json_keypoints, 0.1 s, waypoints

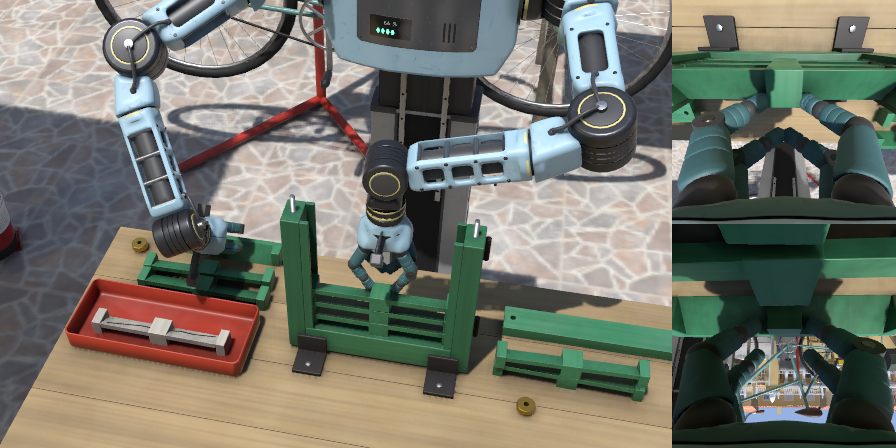R 263 -332 807, -71 0 -71, 0 -100 0, 42, tips 18 -29 131, 19 29 131, -19 29 131, -19 -29 131. L 399 4 912, 3 1 -100, 1 -100 -1, 25, tips 19 21 130, 19 -21 131, -19 -5 126, -19 5 126. Base. Camera 1379 158 1987, -70 -17 -69, -22 98 -2
{"right": {"points": [347.7, -331.7, 891.8, 262.7, -301.0, 806.9, 263.0, -363.0, 806.8], "thumb": [18.5, -29.1, 130.8], "index": [18.6, 29.1, 130.6], "middle": [-18.6, 28.6, 130.6], "ring": [-18.6, -28.9, 131.3]}, "left": {"points": [395.4, 2.3, 1031.8, 398.7, -18.8, 911.5, 398.4, 26.5, 912.1], "thumb": [19.1, 20.8, 129.8], "index": [18.6, -20.8, 130.6], "middle": [-18.6, -5.1, 125.7], "ring": [-18.6, 5.4, 125.7]}, "base": [0.0, 0.0, 0.000]}

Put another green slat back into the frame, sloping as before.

{"right": {"points": [347.6, -331.7, 892.0, 262.9, -311.1, 807.0, 263.1, -352.8, 806.9], "thumb": [18.5, -18.1, 131.8], "index": [18.6, 18.1, 131.6], "middle": [-18.6, 17.7, 131.6], "ring": [-18.6, -16.9, 131.3]}, "left": {"points": [395.6, 2.4, 1032.7, 398.7, -11.5, 912.5, 398.5, 19.5, 912.9], "thumb": [19.1, 15.8, 128.3], "index": [18.6, -10.8, 127.1], "middle": [-18.6, -0.1, 123.7], "ring": [-18.6, 1.4, 123.6]}, "base": [0.7, 0.0, 0.000]}
